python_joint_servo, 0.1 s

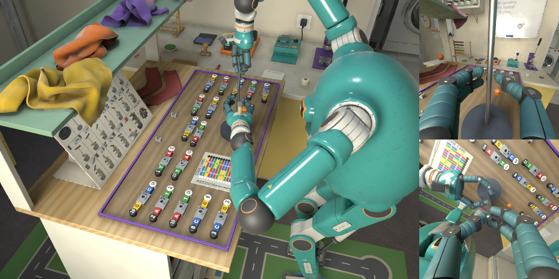R joints 159 49 -108 101 136 -78 121, 411 -25 291, 0 0 -100, 62 -78 0, 0, tips 0 -10 144, 12 9 147, -12 3 144. L joints 57 65 -55 130 -69 -2 -140, 414 -18 163, 30 -96 0, -96 -30 -1, 18, tips 0 18 145, 12 -17 147, -12 -17 146. Torso joints 415. Base. Camera 185 1049 930, 23 -72 -66, -95 -30 0
right.servo_j([2.775, 0.860, -1.884, 1.758, 2.371, -1.355, 2.106])
right.gripper.move(0.000)
right.move_thumb(0.000, -0.010, 0.144)
right.move_index(0.012, 0.009, 0.147)
right.move_middle(-0.012, 0.003, 0.144)
left.servo_j([0.993, 1.129, -0.959, 2.277, -1.207, -0.043, -2.436])
left.gripper.move(0.018)
left.move_thumb(0.000, 0.018, 0.145)
left.move_index(0.012, -0.017, 0.147)
left.move_middle(-0.012, -0.017, 0.146)
torso.move(0.415)
base.move(0.000, 0.000, 0.000)

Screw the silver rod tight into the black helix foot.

right.servo_j([2.796, 0.846, -1.916, 1.756, 2.393, -1.333, 2.501])
right.move_thumb(0.000, -0.006, 0.142)
right.move_index(0.012, 0.004, 0.145)
left.servo_j([0.983, 1.124, -0.950, 2.275, -1.211, -0.036, -2.436])
left.gripper.move(0.019)
left.move_thumb(0.000, 0.019, 0.145)
left.move_index(0.012, -0.017, 0.146)
